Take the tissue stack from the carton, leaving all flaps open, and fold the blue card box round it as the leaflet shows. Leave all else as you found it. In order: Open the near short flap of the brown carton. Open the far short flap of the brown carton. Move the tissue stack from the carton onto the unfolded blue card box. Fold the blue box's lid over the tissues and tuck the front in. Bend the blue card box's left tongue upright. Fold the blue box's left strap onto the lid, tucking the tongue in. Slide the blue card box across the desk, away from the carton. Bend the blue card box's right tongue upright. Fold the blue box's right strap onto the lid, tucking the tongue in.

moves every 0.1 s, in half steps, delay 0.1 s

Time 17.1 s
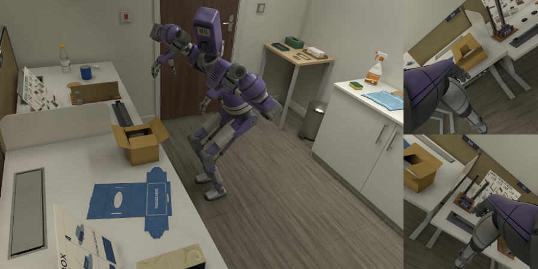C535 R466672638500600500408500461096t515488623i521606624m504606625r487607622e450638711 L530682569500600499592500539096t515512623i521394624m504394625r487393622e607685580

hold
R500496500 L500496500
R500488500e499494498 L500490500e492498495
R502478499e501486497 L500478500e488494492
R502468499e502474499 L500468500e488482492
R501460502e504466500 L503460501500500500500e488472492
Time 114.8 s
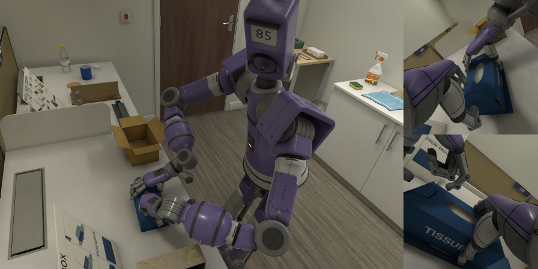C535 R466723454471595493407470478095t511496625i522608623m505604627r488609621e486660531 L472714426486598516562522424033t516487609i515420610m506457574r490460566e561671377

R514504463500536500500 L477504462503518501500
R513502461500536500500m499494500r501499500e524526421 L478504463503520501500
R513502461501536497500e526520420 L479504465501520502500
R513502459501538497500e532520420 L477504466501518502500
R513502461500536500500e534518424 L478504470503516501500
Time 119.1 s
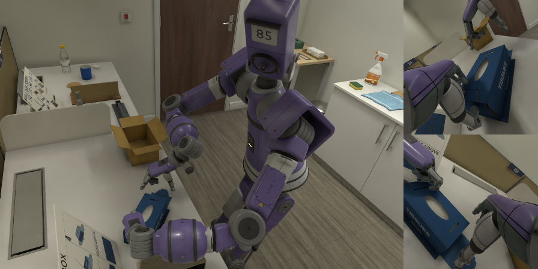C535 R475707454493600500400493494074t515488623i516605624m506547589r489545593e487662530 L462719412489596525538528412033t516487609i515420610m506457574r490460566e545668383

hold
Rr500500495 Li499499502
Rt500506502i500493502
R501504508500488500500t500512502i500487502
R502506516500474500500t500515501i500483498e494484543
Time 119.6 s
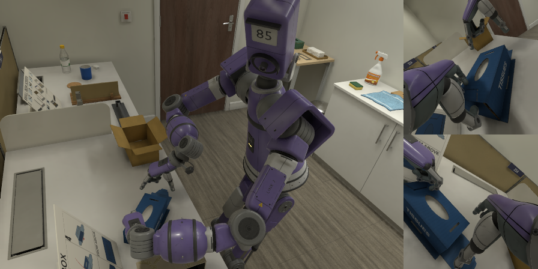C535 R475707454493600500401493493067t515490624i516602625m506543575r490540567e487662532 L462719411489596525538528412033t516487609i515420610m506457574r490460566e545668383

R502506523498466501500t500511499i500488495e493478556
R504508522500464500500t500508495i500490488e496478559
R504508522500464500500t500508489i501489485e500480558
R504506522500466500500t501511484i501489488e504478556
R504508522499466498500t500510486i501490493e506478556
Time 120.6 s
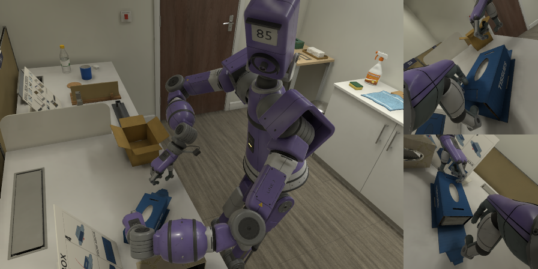C535 R478711466494600495426492434012t517526607i518563608m506543574r490540566e489650560 L462719411489596525538528412033t516487609i515420610m506457574r490460566e545668383

R508516521497464499500t500506500i500498500
R508520521497466499500t499498499i500495498m500500499r500500499
R511528517498468501500t500496500i500499500m500501500r500500499
R514538514498472501500t500502500r500501500
R517546506498482501500t501507498i501494498m500500499r500500499
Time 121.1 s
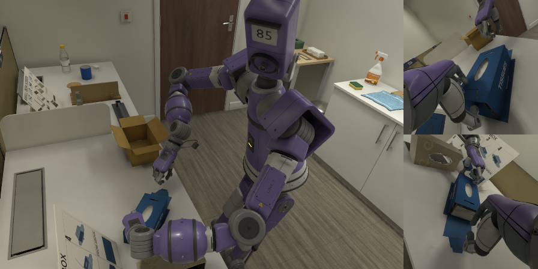C535 R481717471495600492450490414009t517528606i518560607m506543574r490540566e492646568 L462719411489596525538528412033t516487609i515420610m506457574r490460566e545668383

R518548498498492501500t501500500i499501500m500500501r500500501
R518544496498498501500t500501500i499501500 Li499500501
R511532496m500500501r500500501e507522495
R506518498498500501500e503512497
Re502504499
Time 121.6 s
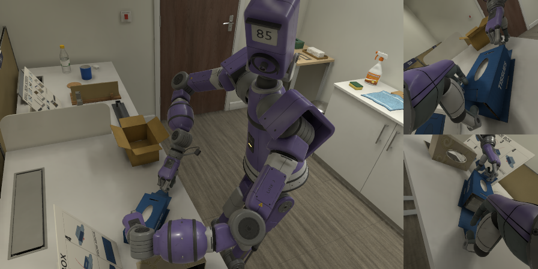C535 R485727471495599490456489411005t518532606i518560607m506544575r490540566e495652567 L462719412489596525538528412033t516487609i515420609m506457574r490460566e545668383

R498502501
hold
R499502498 Li499501502
R503514484
R503528469500498500500
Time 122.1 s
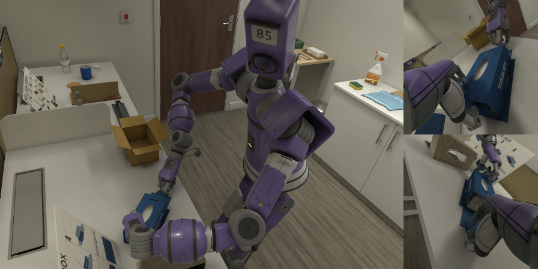C535 R485728470494599489456488411004t517533606i518560607m506544575r490540566e495652567 L462719412489596525538527412033t516487609i515420609m506457574r490460566e545668383

R502528471500496500500
R499520485 Li499501503
R497512492
R497504492
R497502491
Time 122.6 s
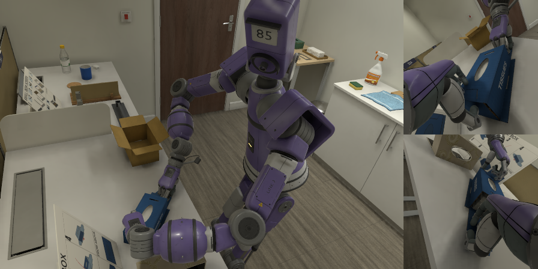C535 R486733465495599489458488410004t517533606i518560607m506544575r490540566e494657561 L462719412489596525538528412033t516487609i515420610m506457574r490460566e545668383

R496502489
R495498493
R495496493
R496492495
R498486494t501502499
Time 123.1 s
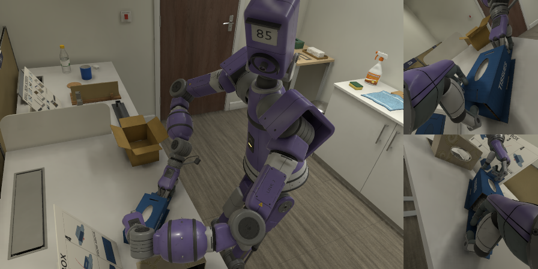C535 R486733464495599489457488410006t517531608i518560607m506544575r490540566e493657560 L462719412489596525538528412033t516487609i515421610m506457574r490460566e545668383

R497482492
R495480493t501503498
R495480491498500501500t500504498e490488497 Li499499501
R495478491496500501500
R496480489496500501500
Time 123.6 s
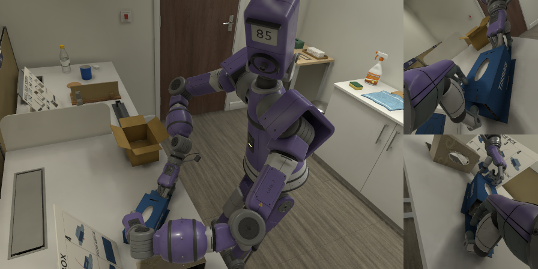C535 R485728463495599488458487410006t518531608i518560607m506544575r490540566e492655560 L462719411489596525538528412033t516487609i515421610m506457574r490460566e545668383

R493482488496500501500t500505497
R496486489496500501500
Rt500506497
R500494504
R501488521
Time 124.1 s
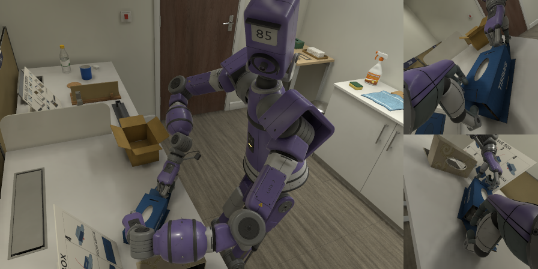C535 R485724462494599486458485411003t518534605i518560607m506544575r490540566e492654560 L462719411489596525538527412033t516487609i515420609m506457574r490460566e545668383

R490490542497500503500t500500501
R475498560493500505500t500497502
R471510560494500502500
R471518549496500501500
R483516528
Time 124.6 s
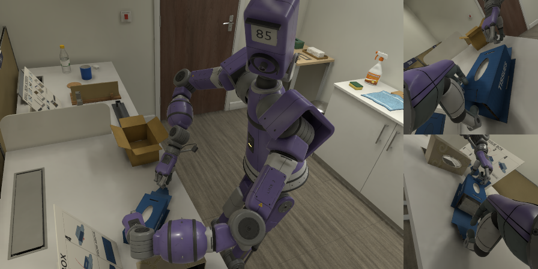C535 R480724474491598482458480411003t518534606i518560607m506543575r490540566e497650571 L462719411489596525538527412033t516487609i515420609m506457574r490460566e545668383

R493508511498500501500
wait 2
Li499500503
hold
R499506498
R501518497499502498500
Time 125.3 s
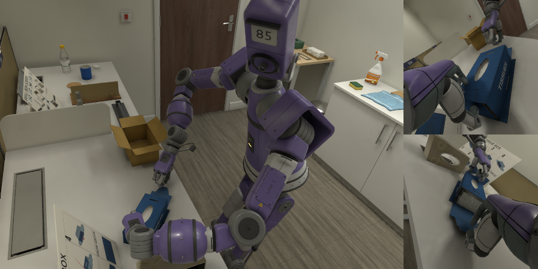C535 R479726476491598481458479412003t518534606i518560607m506543575r490540566e499650574 L462719411489596525538528412033t516487609i515420610m506457574r490460566e545668383

R501528497
R501528497500502500500 Li500499502
R499522498e498510490
R497516499502500499500e494502489
R497510497504500499500
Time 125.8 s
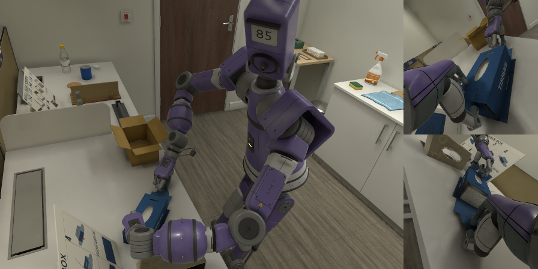C535 R479731476491598481457479412003t518534606i518560607m506543575r490540566e500653572 L462719411489596525538528412033t516487609i515420610m506457574r490460566e545668383

R498506494
R497502492
R497500491502500499500
R497498491504500499500 Li499499501
R497498491505500496500
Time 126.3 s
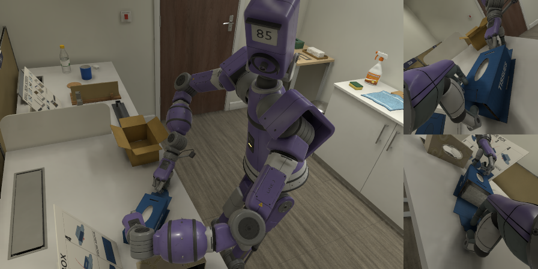C535 R479733475492598484457482412005t518532607i518560607m506543575r490540566e498654570 L462719411489596525538528412033t516487609i515420610m506457574r490460566e545668383

R497498492511500494500t500501499
R497498492516500492500
R498498494520500490500
R498498494522500490500t500502498
R498500494522500490500t500503498
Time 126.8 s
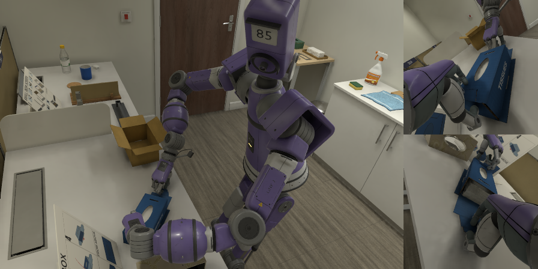C535 R479732475499600497456496410006t517531607i518560607m506543575r490540566e492649565 L462719411489596525538527412033t516487609i515420609m506457574r490460566e545668383

R498500494518500491500
R499498496514498493500
R498498494509498495500t501504498
R497498492502500499500
R497498491492500503500t501504497 Li500500503
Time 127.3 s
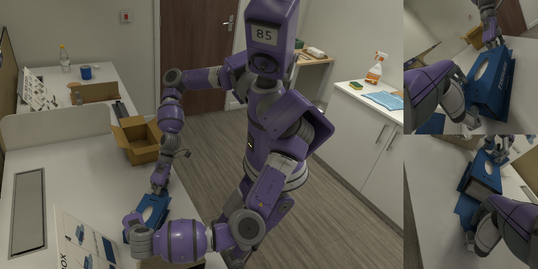C535 R479732474504599509456510411006t517531607i518560607m506543575r490540566e486644557 L462719411489596525538527412033t516487609i515420609m506457574r490460566e545668383

R497498491489500504500t501505497
R496498489
R495500487494500502500t501506496 L503514503
R495502487493500505500
R497502491489500506500
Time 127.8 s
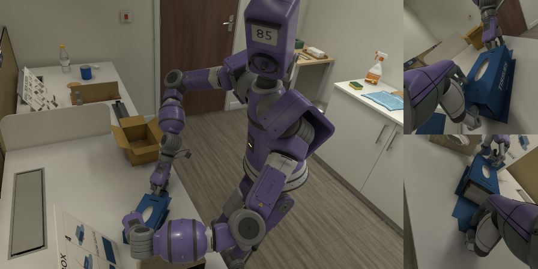C535 R478732472502600503456503410003t518534605i518560607m506543575r490540566e487646559 L462719411489596525538528412033t516487609i515421610m506457574r490460566e545668383

R497504491484500508500 Li500498502
R497506492483500506500t500499501
R499508496489500504500t500498502
R500508500t500497503
R501506502498500501500
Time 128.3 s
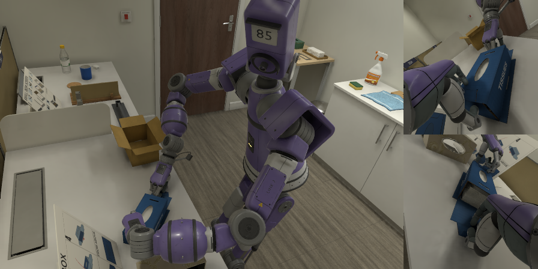C535 R478733470496600491457491410000t518536604i518560607m506543575r490540566e491651562 L462719411489596525538528412033t516487609i515420610m506457574r490460566e545668383

R498500501t499496503
R501492502
R501484504499500503500t499495503
R501482508495500504500
R503486514492500503500t500499500
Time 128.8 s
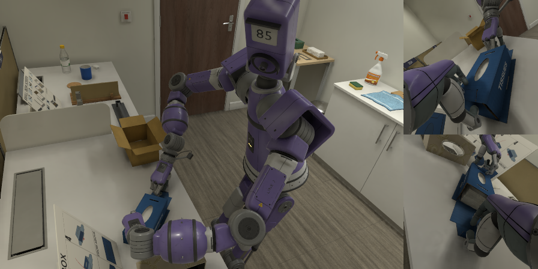C535 R478731470495599490457489411005t517532607i518560607m506543575r490540566e492651563 L462719411489596525538528412033t516487609i515420610m506457574r490460566e545668383

R504492518491500503500t500501499e517498528 Li500498502
R502498518492502503500
R503500509496500501500
hold
hold
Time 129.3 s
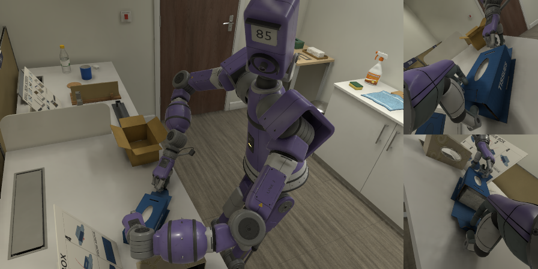C535 R479729474492598484457483411005t517532606i518560607m506543575r490540566e496651569 L462719411489596525538527412033t516487609i515420610m506457574r490460566e545668383

R498502501
hold
R498504501
R500512500498500501500
R500518500496500501500
R500516500496500501500
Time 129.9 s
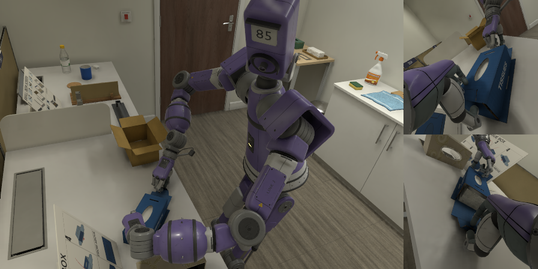C535 R479730474492598484457482412004t517532606i518560607m506543575r490540566e496652569 L462719411489596525538527412033t516487609i515420610m506457574r490460566e545668383

R499512498496500501500 Li500499502
R497506492
R496500489
R495498491502500499500
R495494493508500497500
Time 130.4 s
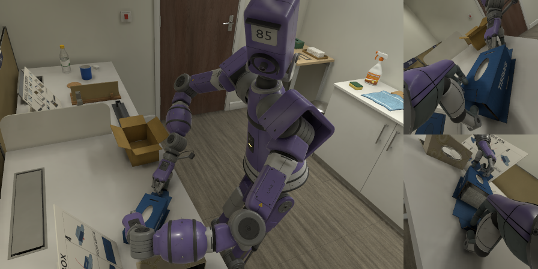C535 R478732472491598482457480412005t517532606i518560607m506543575r490540566e498655569 L462719411489596525538527412033t516487609i515420610m506457574r490460566e545668383

R497486491509500495500
R496480489507500495500t501502499
R496472484502500499500
R495464481498500501500t501503498
R494460477494500502500t501504498
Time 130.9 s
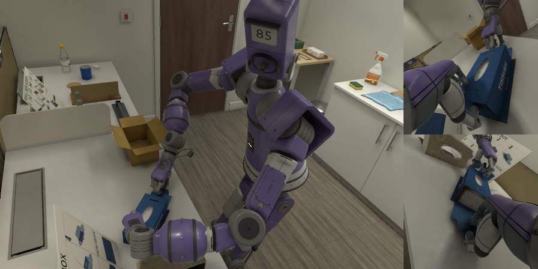C535 R478728471494599486456485411006t517531608i518560607m506543575r490540566e493650566 L462719411489596525538527412034t515487609i515420610m506457574r490460566e545668383

R491460469492500503500
R489462464491500505500t501505498 Lt500499500
R488470462493500505500e487498483
R489474464494500502500e483494477 Lt501499499
R488478462t500503499
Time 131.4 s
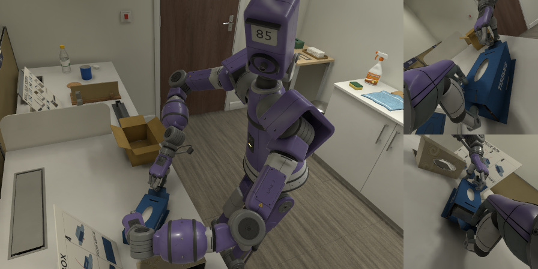C535 R475718463490598480457478412003t518534605i518560607m506543575r490540566e490648563 L462719411489596525538527412034t515486609i515420610m506457574r490460566e545668383

R487480458t500501500
R487486458 Li500500502
R487492458t500499501
R487498458 Lt501499500
R488498462t500499501
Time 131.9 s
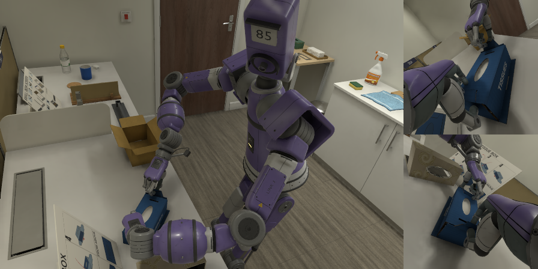C535 R472714453491597480457478412002t518535605i518560607m506543575r490540566e486648555 L462719411489596525538527412034t515486609i515419610m506457574r490460566e545668383

R490498467
R492498473t500501499
R494502485 Li500501502
hold
hold
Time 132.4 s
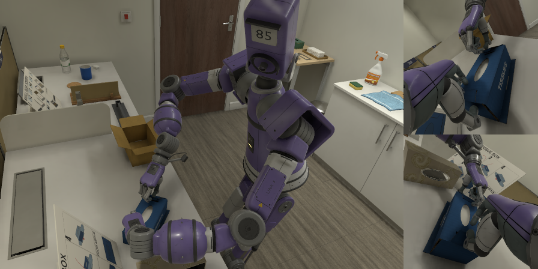C535 R470713445490597480457478412004t518533606i518561608m506543574r490540566e483648548 L462719411489596525538527412033t515486609i515419610m506457574r490460566e545668383

R501504502 Lt501499499
R501506502
R501508502t500499501
R499508503
R498508501496500501500t500498501
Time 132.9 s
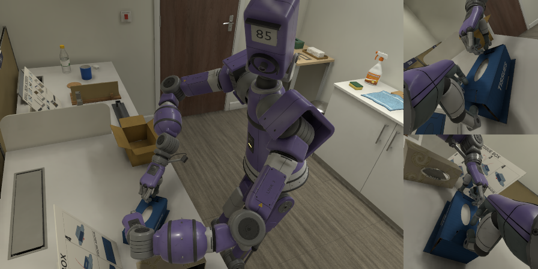C535 R470714445490597480457478412003t517534606i518561608m506543574r490540566e484649548 L462719411489596525538527412033t515486609i515419610m506457574r490460566e545668383

R497506499493500505500t500498501
R499506496 Li500502502
R498508494496500501500
Li500502501
R499504498498500501500
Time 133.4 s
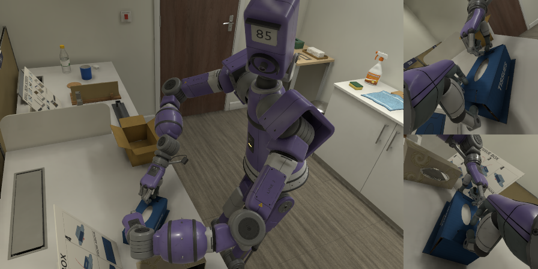C535 R470716444488596476458473413004t517533606i518561608m506543574r490540566e485652549 L462719411489596525538528412033t515486609i515420610m506457574r490460566e545668383

hold
Rt500499501
hold
R497502499502500499500
R497506499507500495500 Lt501498500i500503501
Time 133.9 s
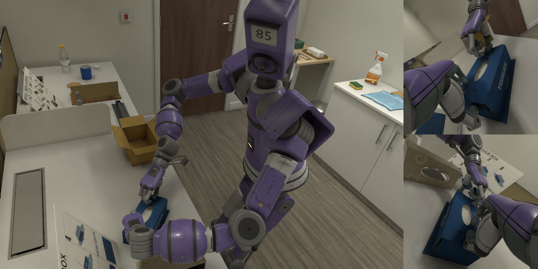C535 R470716444488596475458473414005t517533606i518561608m506543574r490540566e486653549 L462719411489596525538527412033t515486608i515419609m506457574r490460566e545668383

R499508496511500494500
R499508496511500496500e484478474
R499510496513500495500 Lt502498500
R497512497512500493500t501500501
R497512499511500494500
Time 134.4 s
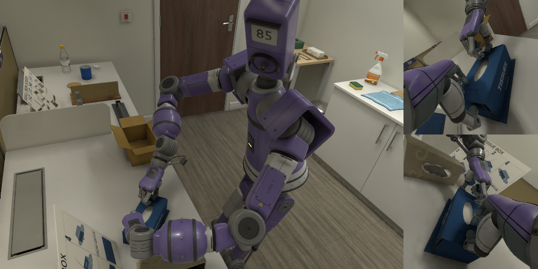C535 R470717444493599486457484411004t517533606i518561608m506543574r490540566e481646543 L462719411489596525538527412033t515486609i515419610m506457574r490460566e545668383

hold
hold
R499494498t501497502i500502500 Li500504501
R500478500t500491504i499507500
R502462512498500501500t500490504
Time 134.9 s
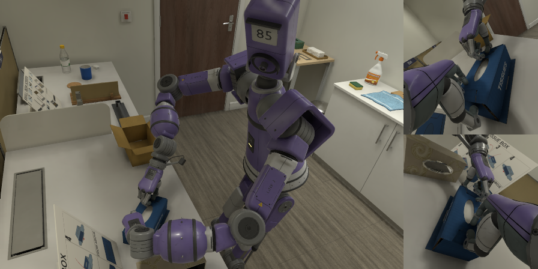C535 R470716444495599489456488411006t518532607i518562608m506543574r490540566e480644542 L462719411489596525538527412033t515486609i515420609m506457574r490460566e545668383

R507456531496500501500t499491503
R514468556492500503500t500498499
R520484578491500503500t500502497
R522494577491500503500t500503497
R520496565492500503500e536496574
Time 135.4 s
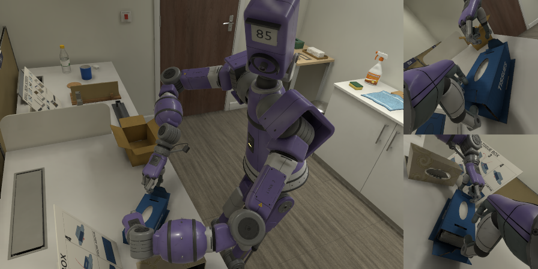C535 R473708455493599485457483412017t518524608i517568608m506543574r490540566e484641556 L462719411489596525538527412033t515486609i515420610m506457574r490460566e545668383

R512498545494500502500e526494548
R507498530 Li501505502
R503500514498500501500
hold
R500502500
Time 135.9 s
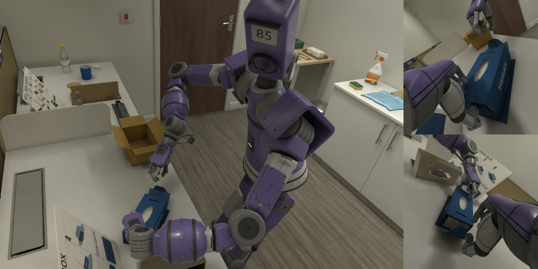C535 R476707466490597480457477413015t517526607i517568608m506543574r490540566e491641569 L462719411489596525538527412033t516486609i515420610m506457574r490460566e545668383

Li500504501
R499502498
R497510492 Lt502498499i500504500
R494518485
R494528483
R496534482
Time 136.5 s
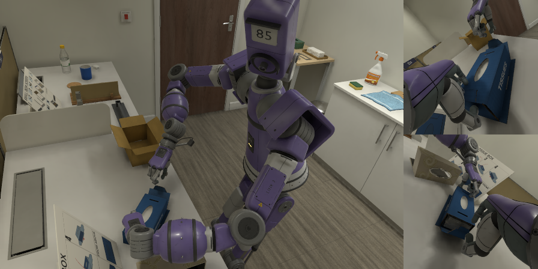C535 R476710464490597480457477413015t517526607i517568608m506543574r490540566e490642567 L462719411489596525538527412033t516486609i515420610m506457574r490460566e545668383

R496532489
R497526492
R496516489
R496506482 Lt503498499
R494498477
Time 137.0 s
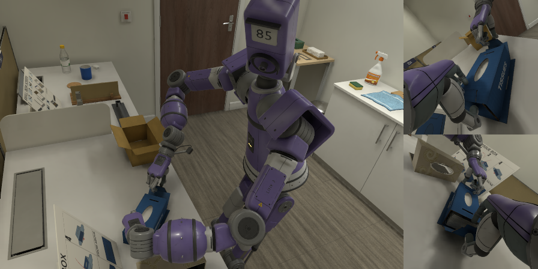C535 R475716460490597480457477413015t517526607i517568608m506543574r490540566e490648562 L462719411489596525538527412033t516486609i515420610m506457574r490460566e545668383

R490492472496500501500 Li500505500
R490490472
R493494475496500501500
R496496482
Li500506501
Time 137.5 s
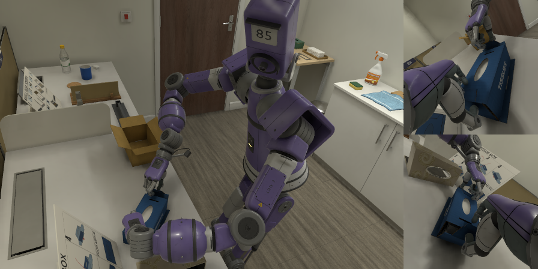C535 R473714454489597477457475413015t517526607i517568608m506543574r490540566e488649558 L462719411489596525538527411033t516486608i515419609m506457574r490460566e545668383

hold
Lt503498500
R501500502498502501500t499497500i499503500
R504498511493512505500t499494500i499506500
R508496523488522509500e537536536
R512500532481524511500
